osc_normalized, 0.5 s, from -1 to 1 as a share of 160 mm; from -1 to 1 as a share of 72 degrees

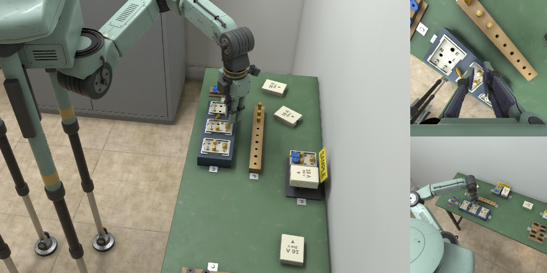R 628 -9 85, -1 0 -100, 55 -84 0, 18. Base. Camera 502 -1036 993, 3 72 -70, 100 -4 1

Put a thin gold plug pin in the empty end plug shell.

[0.480, 0.176, -0.142, -0.004, -0.002, 0.082, 0.70, 0.000, 0.000, 0.000]
